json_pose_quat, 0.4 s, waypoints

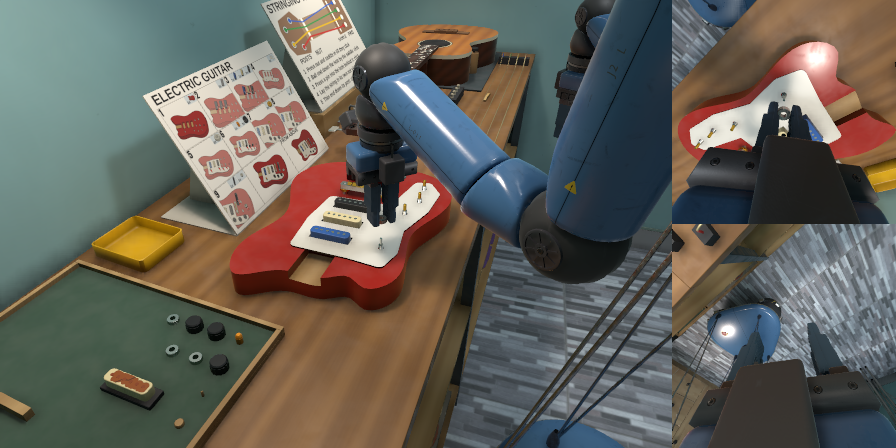R 355 -386 114, 1 1 -100, -5 -100 -1, 60. L 428 139 118, 0 0 -100, 42 91 0, 17. Base. Camera 8 630 529, 61 -57 -55, -70 -71 -4
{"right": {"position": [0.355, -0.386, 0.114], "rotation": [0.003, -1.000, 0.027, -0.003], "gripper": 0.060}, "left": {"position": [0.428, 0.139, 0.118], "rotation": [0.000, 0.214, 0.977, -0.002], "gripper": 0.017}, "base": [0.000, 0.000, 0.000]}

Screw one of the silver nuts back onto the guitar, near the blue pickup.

{"right": {"position": [0.356, -0.386, 0.114], "rotation": [0.000, -1.000, 0.026, -0.003]}, "left": {"position": [0.428, 0.138, 0.098], "rotation": [0.000, 0.215, 0.977, -0.003], "gripper": 0.000}, "base": [0.000, 0.001, 0.000]}
